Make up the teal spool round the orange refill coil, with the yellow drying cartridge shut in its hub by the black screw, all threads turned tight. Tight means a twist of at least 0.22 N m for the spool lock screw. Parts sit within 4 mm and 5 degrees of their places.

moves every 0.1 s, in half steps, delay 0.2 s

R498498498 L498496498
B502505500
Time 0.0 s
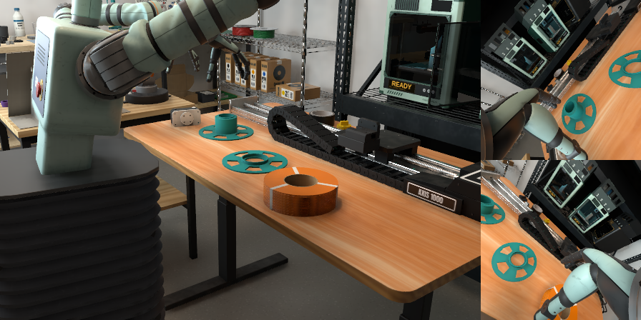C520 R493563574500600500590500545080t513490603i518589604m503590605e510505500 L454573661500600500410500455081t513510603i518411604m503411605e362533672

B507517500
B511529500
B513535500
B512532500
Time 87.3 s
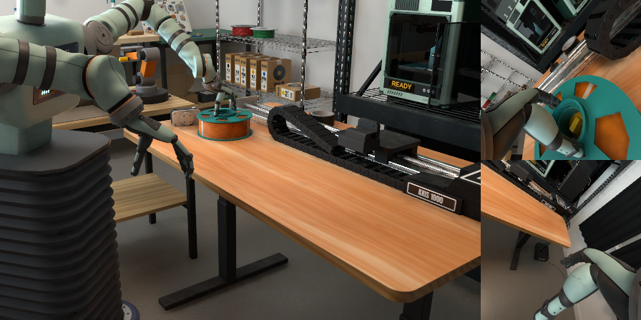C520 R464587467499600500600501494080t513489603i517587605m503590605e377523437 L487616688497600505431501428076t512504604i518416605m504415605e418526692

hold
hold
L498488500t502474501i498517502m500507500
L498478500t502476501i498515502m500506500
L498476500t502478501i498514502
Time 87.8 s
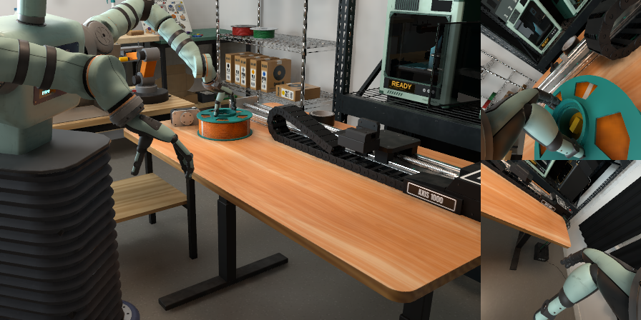C520 R464587468499600500600501494080t513489603i517587605m503590605e377523437 L487616688497600505431501428076t512504604i518416605m504415605e418526692

L496478499t502479502m500505501
L498484498t501480502i499513503
Lt500481502
L498496500t500480501i500515502m501506500
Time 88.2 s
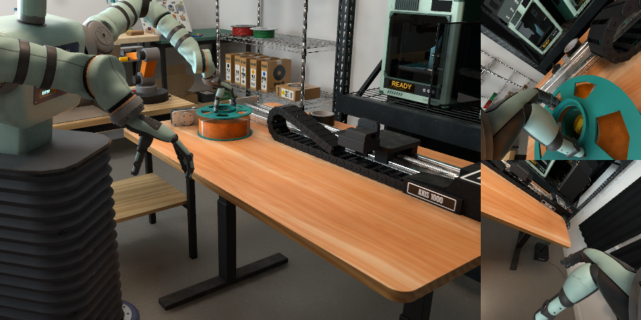C520 R464587468499600500600501494080t513489603i517587605m503590605e377523437 L487612688497600505431502428077t514504604i517415605m503415605e417523692

Lt500472501i499521503m501508500
Lt501467500i499523503m501509500
Lt501468500i499521502
L498496502t501470500m501508500
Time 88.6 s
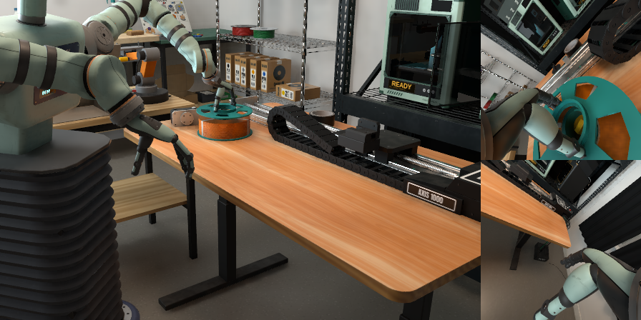C520 R464587468499600500600501494080t513489603i517587605m503590605e377523437 L487611687497600505431502428077t513504605i517415606m503415606e416523692

Lt501469500
hold
Lt500472500i499520502
hold
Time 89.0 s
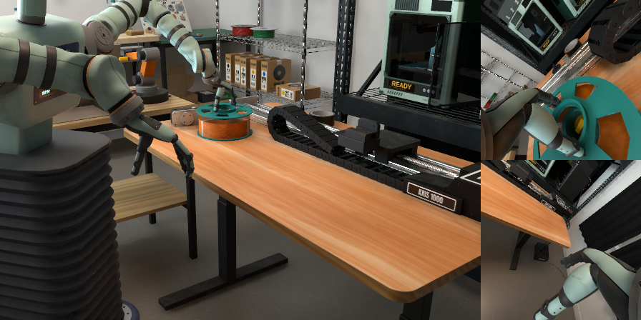C520 R464587468499600500600501494080t513489603i517587605m503590605e377523437 L487611688497600505431502428076t513504605i518415605m503415605e416523692

Lt500473500i499519502
L496498499t501474501i499518503m501507501
L496502497498500498500t501475501m501507500
L496506497496500497500t501476501i499517502
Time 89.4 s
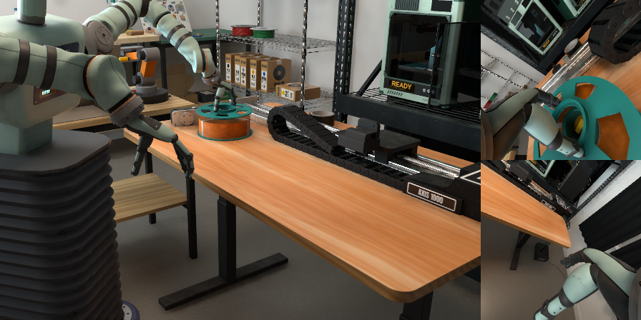C520 R464587468499600500600501494080t513489603i517587605m503590605e377523437 L487611688497600505431502428076t512504604i518416605m503415605e416523692

L498506498t501475501i499519502
L498506498498500498500t502473500i499520502m500508500
L498508498t502474501i499518503
L496508497t501475501m500507500
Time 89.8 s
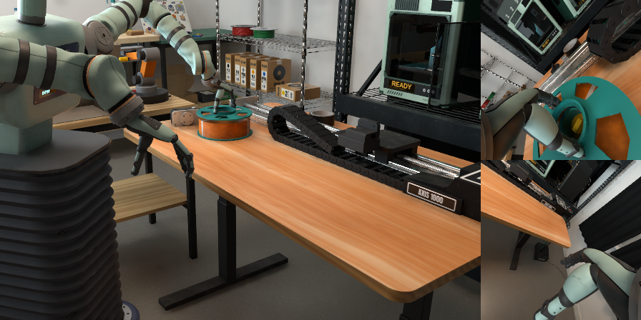C520 R464587468499600500600501494080t513489603i517587605m503590605e377523437 L487613687499600503431501428077t512504604i518415605m504415605e417523692

L498508500t501477501i499517502
L498506500t501476501
L498502500t501475501i499518502
Lt501476501i499517502
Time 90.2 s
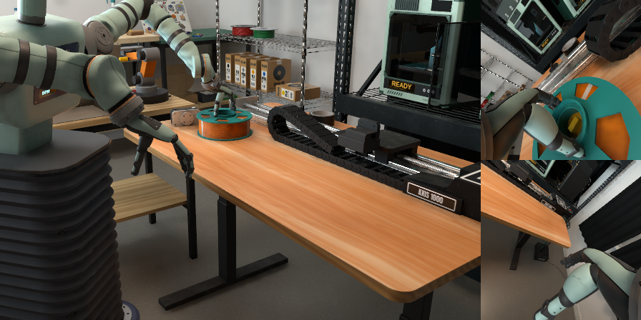C520 R464587468499600500600501494080t513489603i517587605m503590605e377523437 L487616687499600503430501428077t513504604i518415606m503415605e417525692

Lt501477501i499516502m501506500
Lt501478502i499515503
L498498500t501482502i499513503m501505501
Lt500493501i500506501m500502500
L498496500t500501500i500501500m499500500
Lt500501500i500499500m500499500
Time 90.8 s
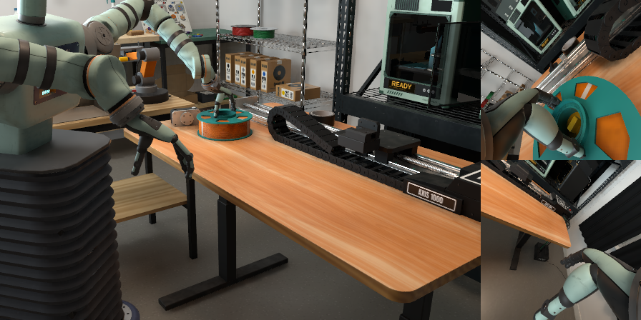C520 R464587468499600500600501494080t513489603i517587605m503590605e377523437 L487616687499600503431502428078t513504605i518414605m504415605e418525692

L498496500t500501500m500498500
L496494499t500501500i500498499m500497500
L496492499t500502500i500497499m500496500
L498484500i500497499
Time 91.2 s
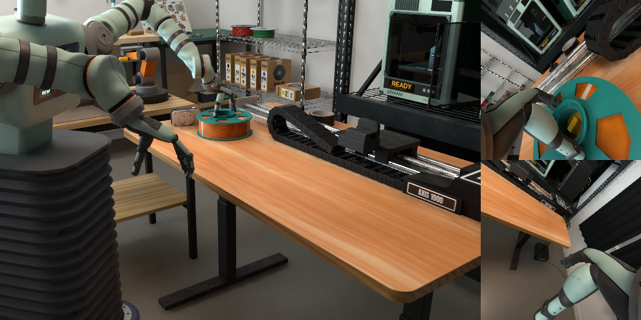C520 R464587468499600500600501494080t513489603i517587605m503590605e377523437 L487616687499600503431502428081t512508604i518414605m503414605e418525692

L498472500i500496499
L498452500t500501500i500498500
L498432500
L498420500
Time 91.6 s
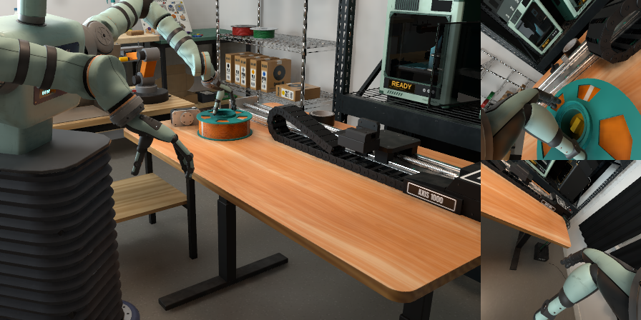C520 R464587468499600500600501494080t513489603i517587605m503590605e377523437 L487613687499600503431501428081t512509604i518411604m503410605e416523692

L498414500
L498426500
L498448500
L498470500
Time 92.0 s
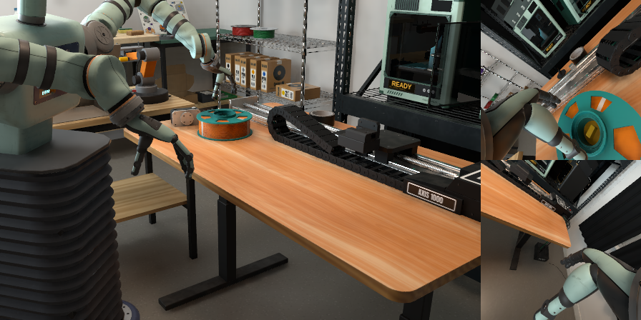C520 R464587468499600500600501494080t513489603i517587605m503590605e377523437 L487597687500600503430502428081t512510603i518411604m503410605e411513690

hold
hold
hold
hold
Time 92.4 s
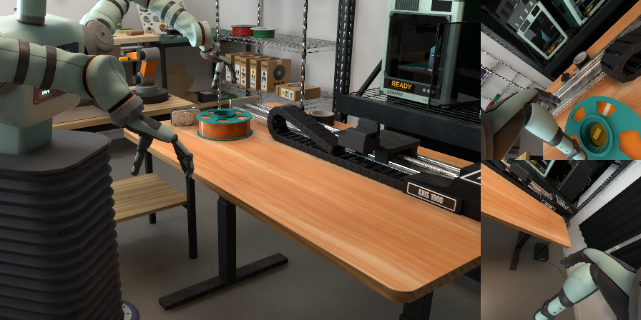C520 R464587468499600500600501494080t513489603i517587605m503590605e377523437 L487590687499600503431501428081t512510603i518411604m503410605e408510688

B500501498
B502506488
B504514473
B507522459
B509529447
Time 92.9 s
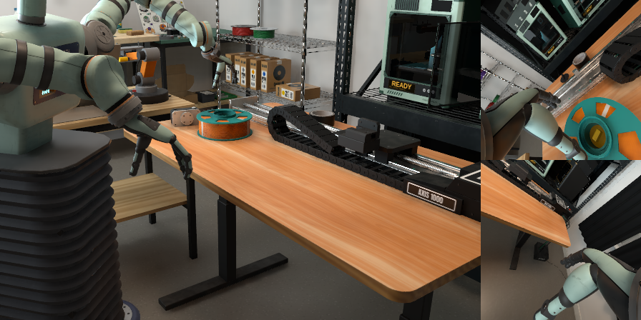C520 R463587466499600501600501493080t513489603i517587605m503590605e375523437 L489589685500600503429502429081t512510603i518411604m503410605e410510689

B511533438
B512536432
B512536431
B512534434
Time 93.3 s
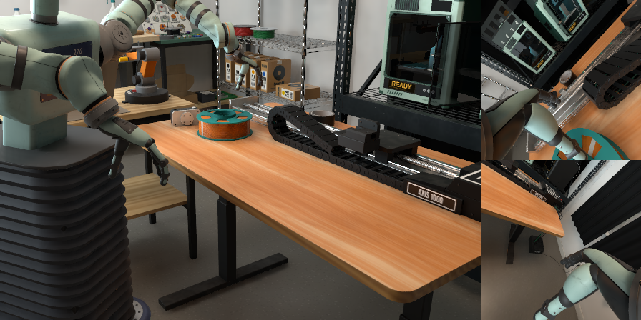C520 R453587462499600500597501477080t513489603i517587605m503590605e361523447 L513590674500600503419501441081t512510603i518411604m503410605e435510689

B511531441
B509526451
B506520464
B503512479
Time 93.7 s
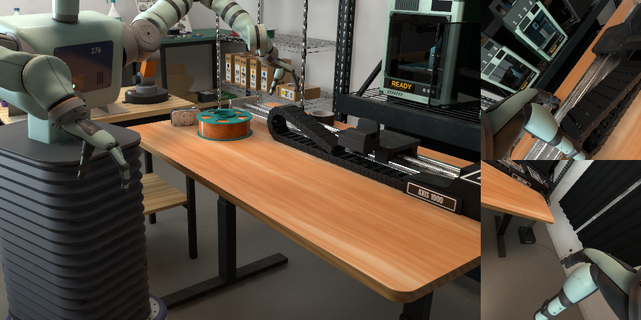C520 R438587459499600501591501458080t513489603i517587605m503590605e345523462 L540590654500600503409501459081t512510603i518411604m503410605e467510684

hold
hold
hold
L500498500
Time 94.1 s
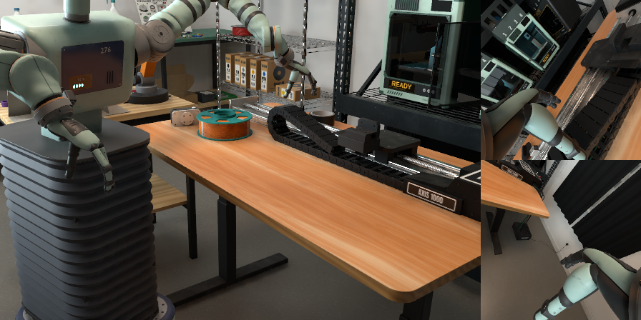C520 R433587458499600501588501452080t513489603i517587605m503590605e340523468 L549590646500600503406501465081t512510603i518411604m503410605e478509681

hold
hold
hold
hold
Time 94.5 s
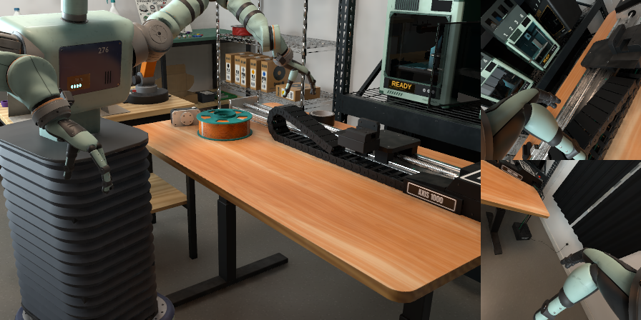C520 R433587458499600501588501452080t513489603i517587605m503590605e341523468 L548590646500600503406501465081t512510603i518411604m503410605e478510681

hold
hold
R498496502 L498496502
R498494502e500506500 L498494502e498502498
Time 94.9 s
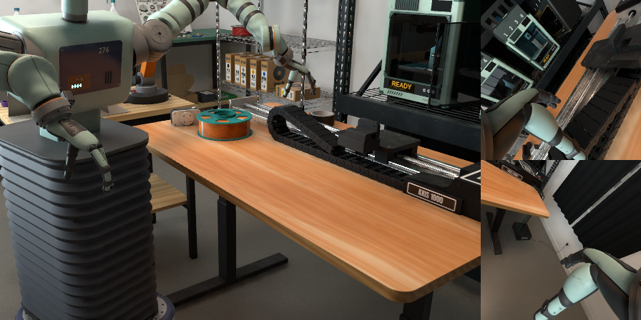C520 R433587458499600501588501452080t513489603i517587605m503590605e341523468 L548590646501600503406501465081t512510603i518411604m503410605e477510681

Re498514500 Le495504493
R498496500e498522500 Le490508490
Re496528499 Le486510487
Re494534499 Le482510485
